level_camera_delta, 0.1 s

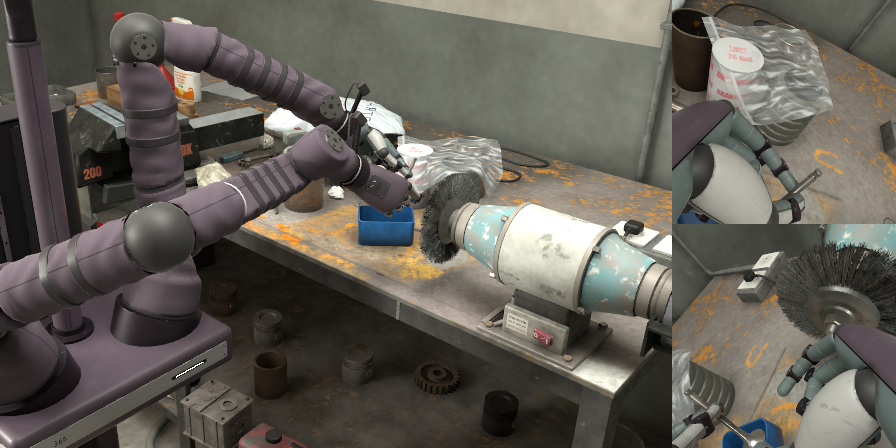R 127 605 1406, 21 51 83, 87 29 -40, 28, tips 15 11 140, 15 73 140, 6 35 80, -9 32 70, -22 31 62. L 155 596 1483, 71 56 -43, -29 -32 -90, 0, tips 14 -33 139, 15 -50 141, 7 -37 66, -9 -36 58, -23 -35 52. Camera 1677, 1 44 90, 100 -2 0

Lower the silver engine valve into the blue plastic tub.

R473494443492505489499t500500500i500501500m500500500r500500500l500500500 L496505506513504517500t502488496i502512494m500500500r500500500l500500500
